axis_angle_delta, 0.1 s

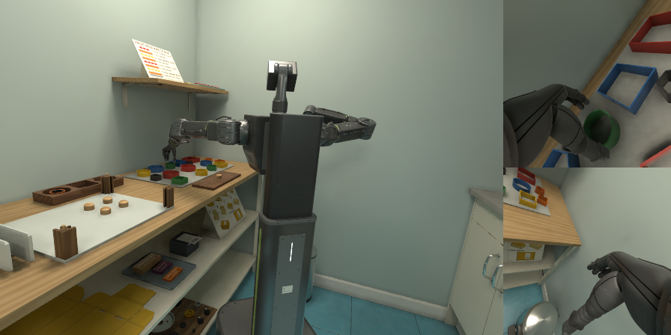R 406 -287 226, 0 0 -100, 100 0 0, 81, tips 13 -10 103, 18 89 104, 3 90 105, -11 90 102, -24 88 86. L 712 418 58, 1 0 -100, -86 -51 -1, 71, tips 13 3 104, 20 -81 105, 5 -81 105, -8 -34 55, -18 -33 49. Base. Camera -1004 483 406, 92 -33 -22, -32 -95 6

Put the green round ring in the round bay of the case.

right position: 0.0 0.0 0.0
left position: 0.0 0.0 -0.2; gripper: 7.1; thumb: 0.0 0.0 0.0; index: 0.0 0.0 0.0; middle: 0.0 0.0 0.0; ring: 0.0 0.0 -0.1; little: 0.0 0.0 -0.1
base: 0.0 0.0 0.0
